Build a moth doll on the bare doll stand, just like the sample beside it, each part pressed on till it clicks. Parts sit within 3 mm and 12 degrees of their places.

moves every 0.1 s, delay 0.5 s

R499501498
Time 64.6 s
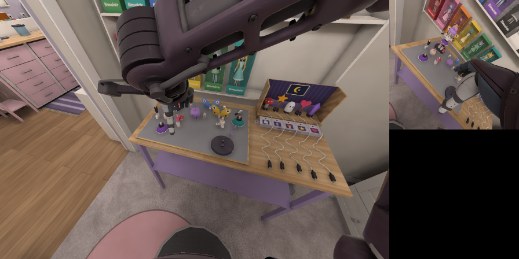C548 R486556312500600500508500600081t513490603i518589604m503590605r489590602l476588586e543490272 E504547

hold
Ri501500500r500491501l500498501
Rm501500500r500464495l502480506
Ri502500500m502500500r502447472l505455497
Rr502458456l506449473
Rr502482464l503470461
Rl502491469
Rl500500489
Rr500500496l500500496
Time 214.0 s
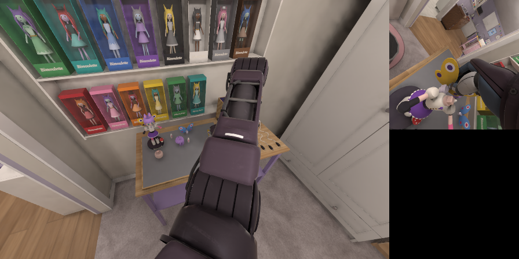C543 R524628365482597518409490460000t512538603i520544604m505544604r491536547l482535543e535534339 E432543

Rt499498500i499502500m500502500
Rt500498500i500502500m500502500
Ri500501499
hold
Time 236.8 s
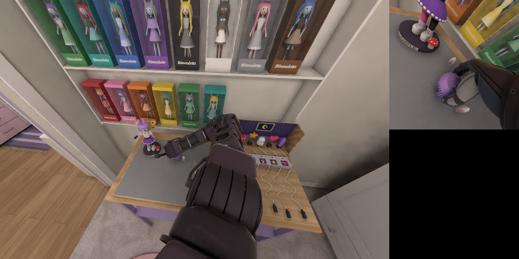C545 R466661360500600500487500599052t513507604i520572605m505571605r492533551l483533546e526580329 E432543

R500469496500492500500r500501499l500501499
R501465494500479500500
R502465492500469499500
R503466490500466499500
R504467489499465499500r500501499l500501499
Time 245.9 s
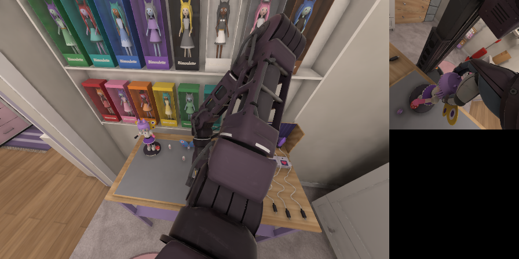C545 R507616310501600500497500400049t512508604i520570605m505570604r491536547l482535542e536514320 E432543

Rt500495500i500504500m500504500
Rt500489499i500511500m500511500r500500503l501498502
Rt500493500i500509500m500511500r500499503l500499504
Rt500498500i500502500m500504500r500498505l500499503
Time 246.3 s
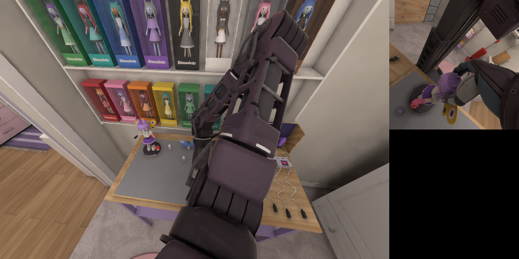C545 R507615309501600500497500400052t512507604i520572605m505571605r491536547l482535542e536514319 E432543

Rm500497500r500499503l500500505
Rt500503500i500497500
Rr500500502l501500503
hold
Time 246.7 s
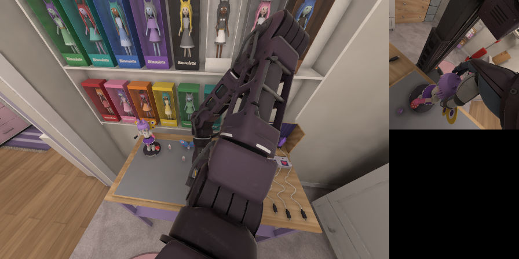C545 R507615309501600501497501400072t512497604i520582605m505581605r491535549l482533544e536513318 E432543

Rr500500502
Rr500500502
R497494498
R497480498
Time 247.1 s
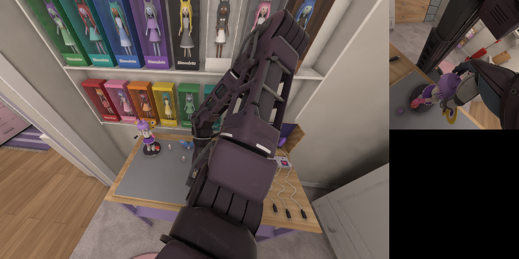C545 R507615309501600501497501400066t512500604i520578605m505579605r491534553l482533549e536513318 E432543

R500469499t500514500i500488500m500488500
R505465499
R516478502500499500500t500513500i500489500m500488500
R531501507500498500500t500507500i500492500m500491500
R541520512499497500500t501510499i499495499m500495499r500500499
R544528515499497500500t500502500i500495500m500496500r500500501
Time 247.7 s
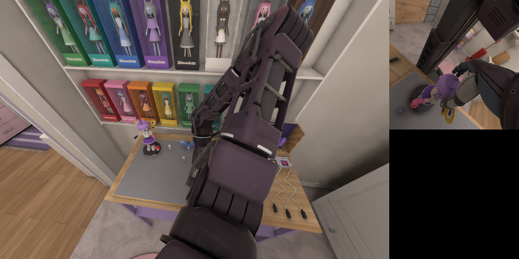C545 R507610309501600501497501400065t512501604i520578605m505578605r491534555l482533550e537508313 E432543

R535531521500496499500t500502500i500496500m500497500r500500501
R521533530501496499500t501510498i499494499m500494499r500500499
R503533538501496499500t503529490i498485496m500486495r500500497l500500498
R486530541500497499500t500505499i500496499m500497499r500500499l500499500
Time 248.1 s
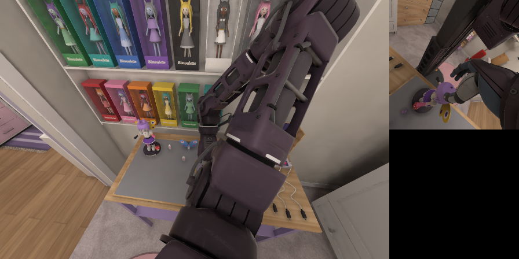C545 R516604312500600501498501400034t512516604i520563606m505563605r491534555l482533550e542505308 E432543

R477529540500497499500t499489503i501505501m500505502r500500501l500500501
R475530537501497499500
R481537526501497499500
R489547512501497500500i500502501
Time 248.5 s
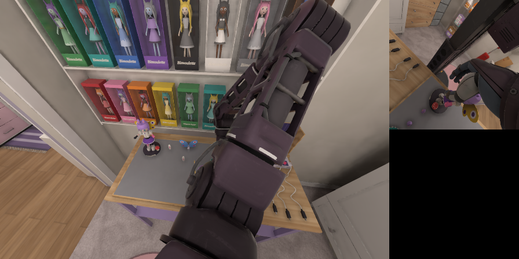C545 R528615322499600500503500400019t513525603i519556605m505557604r491534555l482533550e543515315 E432543

R496554501501497500500
R499556497501497500500
R499550497501497499500
R499541497
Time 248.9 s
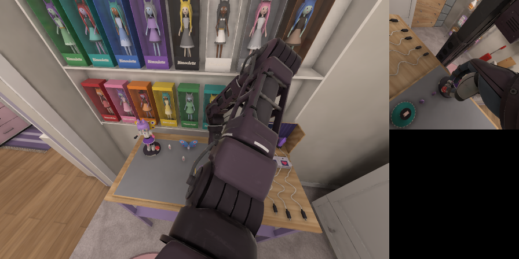C545 R522627338500600499507499400023t513522604i520558605m505558605r491534555l482533550e539530325 E432543

R499526497
R499512497
hold
R499500498
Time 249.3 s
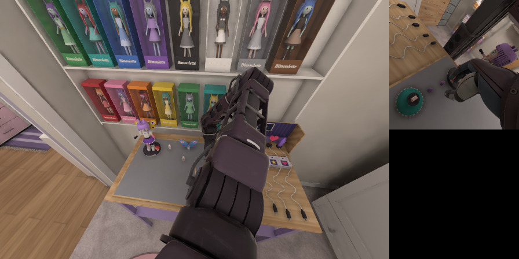C545 R520648340500600499511499401026t513520604i520559606m505559605r491534555l482533550e535548331 E432543

hold
R499500498500500500500
R499500498
hold
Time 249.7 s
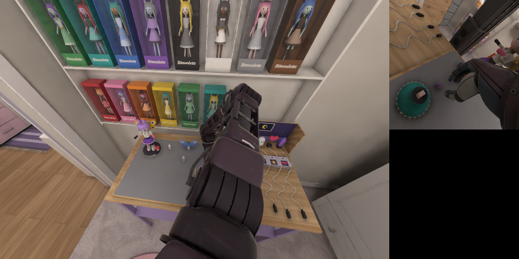C545 R520657339500600499512499401026t513520604i520559606m505559605r491534555l482533550e533554332 E432543

hold
hold
hold
hold
hold
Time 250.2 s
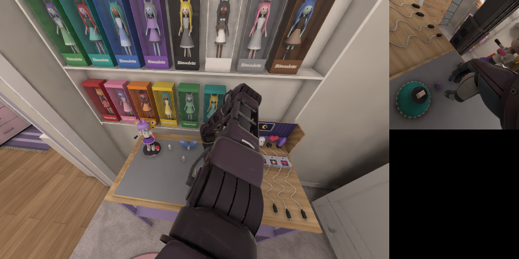C545 R520657339500600499512499401026t513520604i520559606m505559605r491534555l482533550e533554332 E432543

R500500498
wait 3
R504504499500496499500
R508507499501493499500
R508509498501493499500
R507510498501494500500t500504500i500496500m500496500
R503513498t500505499i500497499m500498499
R501515498500498499500t500503500i500496500m500497500
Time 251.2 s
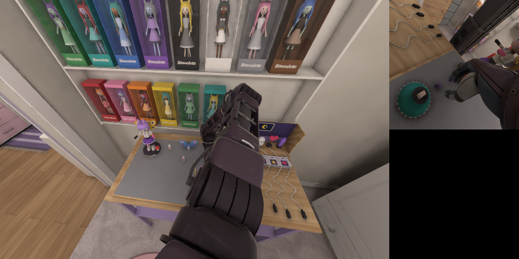C545 R521657340500600499513499401026t513520604i520559606m505559605r491534555l482533550e533554332 E432543

R499514497t500504500i500498500m500499500
R499510497t500500501m500498500
R499505497t500504499i500498499
R499502497t500499500i500501500m500499500
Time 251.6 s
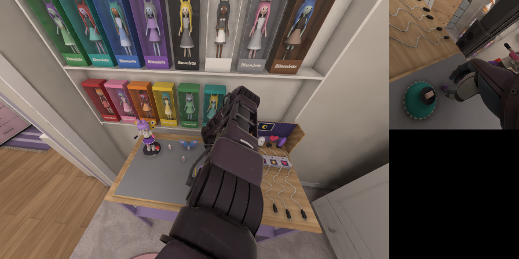C545 R524661340500600500521500402021t513523604i520556605m505556605r491534555l482533550e533557332 E432543

Ri500501500
Rt500503500i500496500m500496500
Rt500504500i500496500
Rt500504500i500496500m500496500
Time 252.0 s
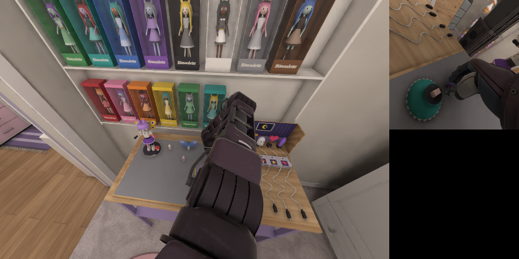C545 R524665340500600500521500402016t513525604i520554605m505555605r491534555l482533550e532561332 E432543

Rt500504500i500496500m500496500
Rt500502500i500499500m500499500
Rt500507498i499497499m500497499r500500499l500500498
Rt501512496i499495498m500495498r500500497
R498500496m500495497l501500498
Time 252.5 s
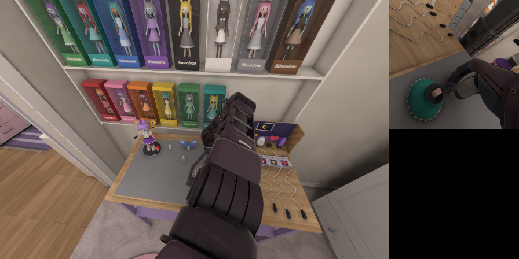C545 R524665340500600500521500402010t513528604i520551605m505551605r491534555l482533550e532561332 E432543

Rt501511496i499494498m500493497r500500498l501501498
Rr500500498
Rt500506498i499497499m500494498r500500498l500500498
Rr500500498l500500498
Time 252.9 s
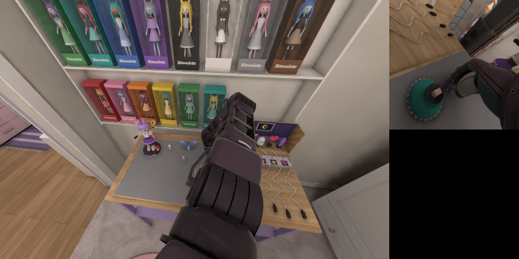C545 R524665340500600500521500402005t513531604i520548605m505549605r492534555l482533549e532561332 E432543

Rr500500498
Rr500500498l500500498
hold
hold
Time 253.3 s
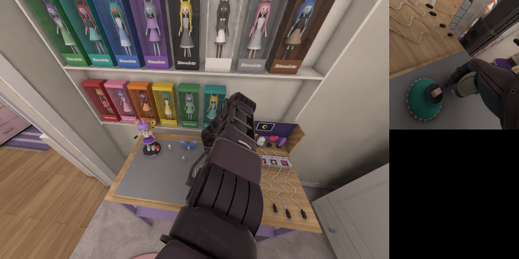C545 R524665340500600500521500402003t513532604i520547605m505549605r492534552l482534547e532561332 E432543

Ri500498500r500501499l500501499
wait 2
R499485496
R499468496r500501499
R498453496500500500500
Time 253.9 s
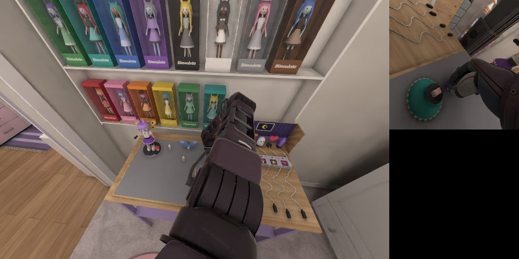C545 R524665340500600500521500402004t513531604i519547605m506549605r492534549l482534544e532561332 E432543

R498446496t500508497i499497499m499494497
R498442497t500510497m499493497e510469493
R498443497t500511496i499496498m499493496
R499451497
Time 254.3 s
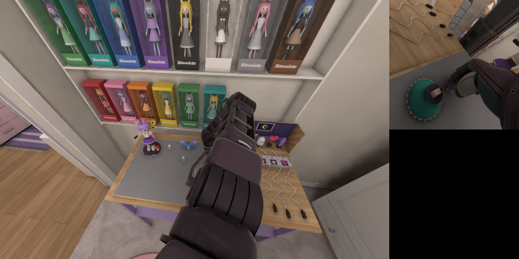C545 R524662340500600500521500402004t513532604i520547605m506549605r492535548l482535543e533556332 E432543

R499464498i500495498m500492496
R499480499
Rt500508497i500497499
Rt499506498i499499500m500493497
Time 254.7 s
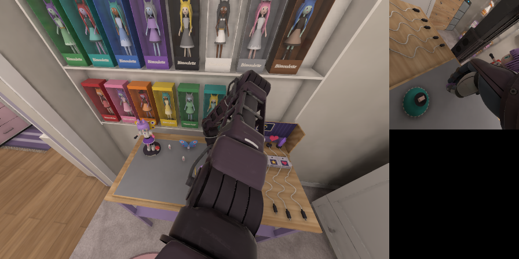C545 R524640340500600501521501402003t513532604i519547605m505549605r492536547l482535543e538537328 E432543

R498501498t499507498
hold
B498502496
R499501498 B491506485
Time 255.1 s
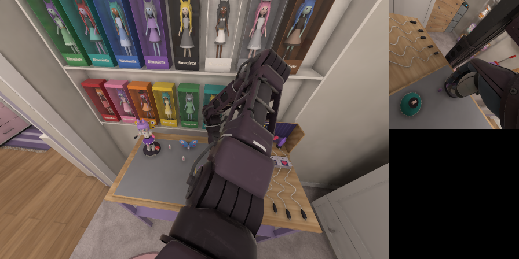C545 R524627340500600500521500402003t513532604i520546604m505549605r492536547l482535543e539529325 E432543

B480512469
B471519453
B463525441
B459529433
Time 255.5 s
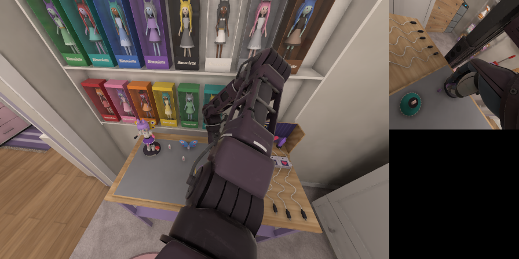C545 R524627340500600500521500402003t513532604i519546605m505549605r492536547l482535543e540529324 E432543

B456530428
B457530429
B461528435
B465525442
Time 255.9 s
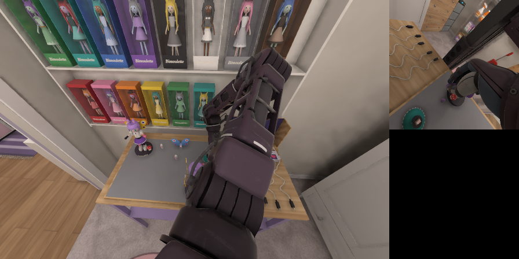C545 R525627339500600499521499402003t513532604i519546605m505549605r492536547l482535543e544529320 E432543

B473518455
B483511472
B493505488
hold
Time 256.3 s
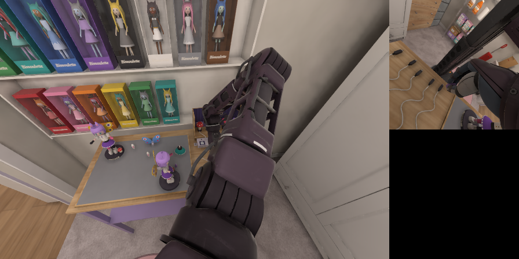C545 R524627340500600500521500402003t513532604i519546605m505549605r492536547l482535543e542529322 E432543

hold
hold
hold
hold
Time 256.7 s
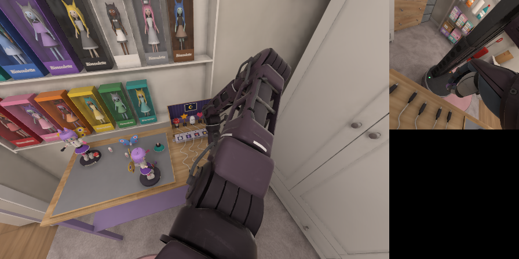C545 R523627341500600500521500402003t513532604i519546605m505549605r492536547l482535543e538530326 E432543

hold
hold
hold
hold
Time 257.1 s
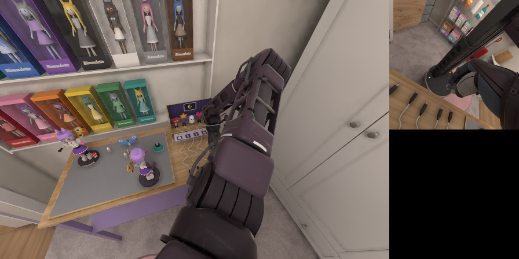C545 R524627340500600500521500402003t513532604i519546605m505549605r492536547l482535543e540529324 E432543

hold
R499500497 E502500
E519503
E548508
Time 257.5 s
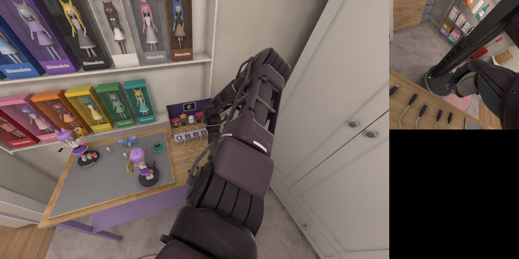C545 R524627340500600500521500402003t513532604i519546605m505549605r492536547l482535543e539529325 E432543

E582514
E607518
E615519
E601516
E571511
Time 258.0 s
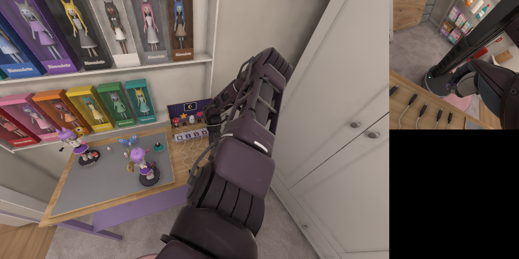C545 R528627339500600500518500402003t513532604i519546605m505549605r492536547l482535543e543529323 E434544

hold
hold
hold
Rt500507498m500492496
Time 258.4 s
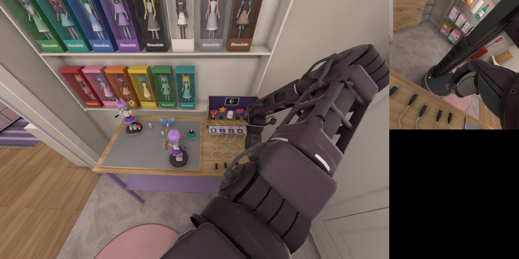C549 R571626318500600500476500403003t513532604i519546605m505549605r492536547l482535543e578528297 E459548

hold
hold
R488492506500503500500
R476484513500507500500e497507511
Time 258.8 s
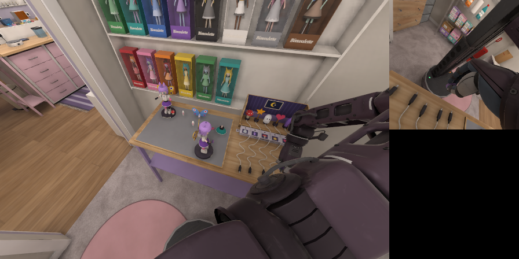C550 R586625303500600500458500409003t513532604i519546605m505549605r492536547l482535543e589527282 E469549

R464479521500515499500
R456480526500522499500
R452482529500526500500t500509497m499491496
R451483529500527500500t500511496i500498499m499490495
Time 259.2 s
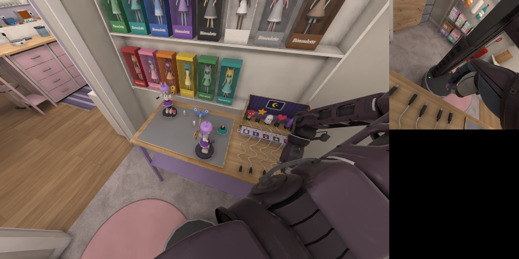C550 R586625303500600500458500409004t513531604i519546605m506549605r492536547l482535543e589527282 E469549

R451484529500527500500
R451484530501527500500
R450485531501528500500
R450486530501528500500
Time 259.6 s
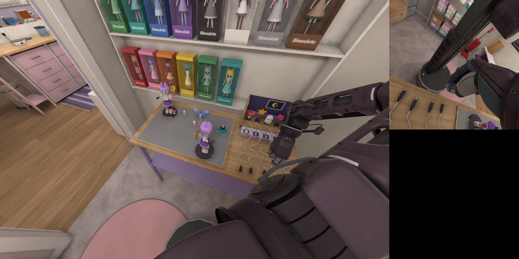C550 R572617312501600500439500421004t513531604i519546605m506549605r492536547l482535543e587524283 E469549

R450486530500528500500
R450486530500528500500
R450487531501528500500
R450487531501527500500
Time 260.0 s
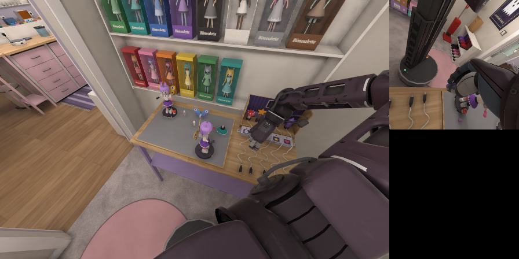C550 R554610323501600499414500449003t513532604i520546604m505549605r492536547l482535543e586526286 E469549

R451486531501526500500
R452486531501524500500
R459489526501518500500
R467491520502512500500
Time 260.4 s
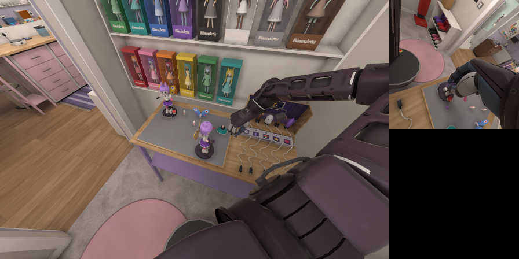C550 R535604335501600499401500484003t513532604i520546604m505549605r492536547l482535543e583527292 E469549

R481495512502507500500
hold
hold
R498500499
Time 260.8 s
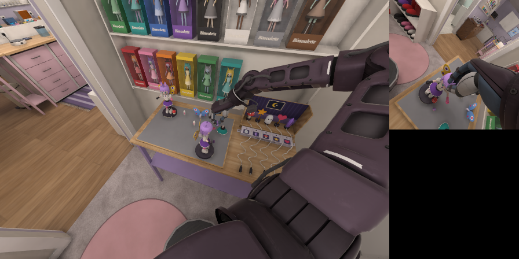C550 R517599347500600498401501516003t513532604i520546604m505549605r492536547l482535543e572521301 E469549

hold
hold
R497500499500500500500
hold
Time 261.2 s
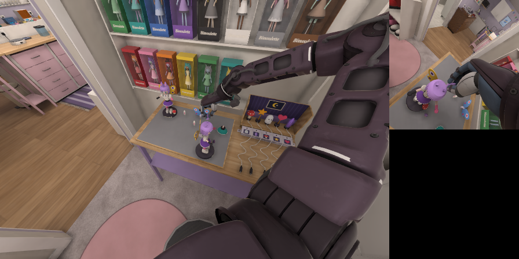C550 R511597351500600499403500525003t513532604i520546604m505549605r492536547l482535543e568518303 E469549

hold
hold
hold
R498499499
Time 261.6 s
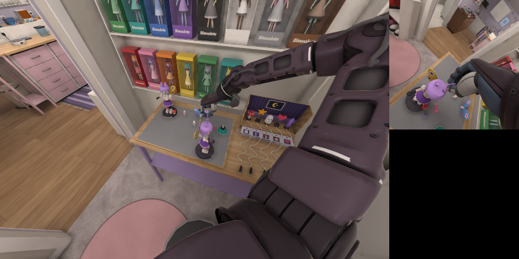C550 R511597351500600499403500525003t513532604i520546604m505549605r492536547l482535543e568518304 E469549

hold
hold
hold
hold
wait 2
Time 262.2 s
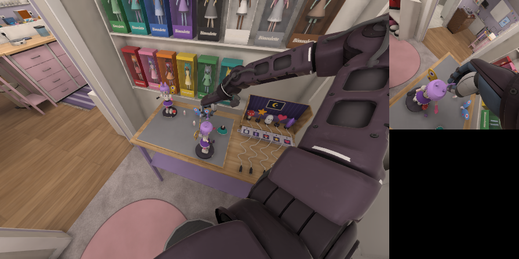C550 R511597351500600499403500525003t513532604i520546604m505549605r492536547l482535543e568518303 E469549

R497503495500501500500
R496506491
R495508489499501500500
R495508490
R496508492499501501500i500499500m500489494
R497507494
R497507496
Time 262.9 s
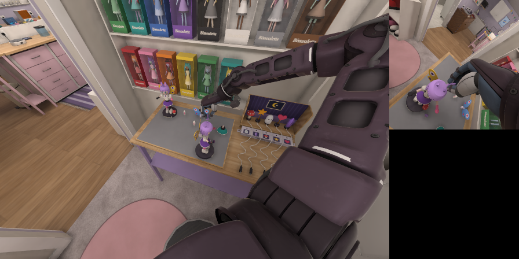C550 R511598349499600499403500525003t513532604i520546604m505549605r492536547l482535543e568518303 E469549

R497505498
hold
Rt499506498i500501500m498493496
hold
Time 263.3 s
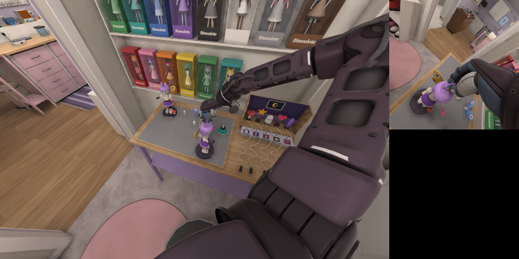C550 R510601346498600497404499526003t513532604i520546605m506549605r492536547l482535543e569519304 E469549

Rm499492496
Rt500507498
hold
R497500500
